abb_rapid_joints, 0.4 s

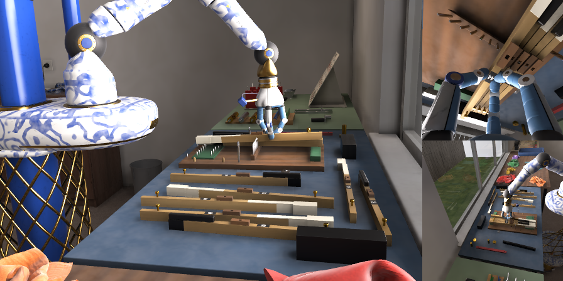R joints -31 54 -9 88 8 37 -69, 546 218 836, 5 -2 -100, 2 100 -2, 6, tips 0 -15 145, 6 8 142, -5 8 142. Torso joints 584. Base. Camera 675 -1113 1137, -23 95 -23, 97 23 -5
MoveAbsJ [-31.4,53.6,-9.1,87.9,8.4,36.9,-69.2], vmax, fine, tool0;
g_MoveTo 6.5;
Set_thumb [0.0,-14.9,145.0];
Set_index [5.5,7.7,141.7];
Set_middle [-5.2,7.8,141.8];
Set_torso [583.8];
Set_base [0.0,0.0,0.0];

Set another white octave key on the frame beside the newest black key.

MoveAbsJ [-30.9,54.7,-8.6,86.9,8.5,37.3,-69.4], vmax, fine, tool0;
g_MoveTo 12.0;
Set_thumb [0.0,9.1,130.8];
Set_index [-14.3,-8.2,124.3];
Set_middle [14.8,-9.1,123.8];
Set_base [-0.1,0.1,0.0];
